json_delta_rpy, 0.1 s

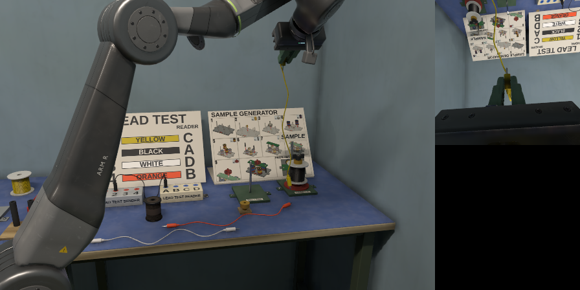R 723 -63 497, 54 64 -55, -76 65 0, 11. Base. Camera -83 -516 535, 73 62 -29, 65 -76 0

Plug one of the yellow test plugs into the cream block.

{"arm": {"grip": 0.00}}
